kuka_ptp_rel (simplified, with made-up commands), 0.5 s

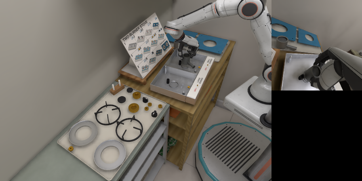R joints -22 29 93 -60 100 106, 580 86 105, 0 0 -100, -25 -97 0, 46, tips 21 32 176, 34 100 178, 9 99 178, -14 60 80, -31 59 73. Torso joints 494. Base. Camera -181 983 942, 61 -36 -71, -58 -81 -8

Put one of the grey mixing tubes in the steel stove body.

PTP_REL {A1 -0.26, A2 -0.05, A3 2.00, A4 0.27, A5 -4.11, A6 -0.40}
GRIP(31.0)
